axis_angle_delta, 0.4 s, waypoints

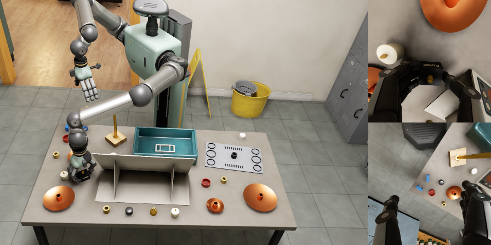R 483 32 267, 0 0 -100, 0 100 0, 126, tips 0 -75 145, 23 74 147, 0 74 147, -23 74 147. L 667 313 30, 0 -1 -100, -99 12 0, 43, tips 0 32 145, 23 -28 147, 0 -29 147, -23 -27 146. Base. Camera 1060 1302 1245, -55 -53 -65, -75 66 9

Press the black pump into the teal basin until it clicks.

right position: 0.0 0.0 0.0
left position: 0.0 0.0 0.0; gripper: 2.5; thumb: 0.0 -2.8 -1.0; index: 0.0 1.8 -0.5; middle: 0.0 1.9 -0.5; ring: 0.0 1.4 -0.3
base: 0.0 0.0 0.0
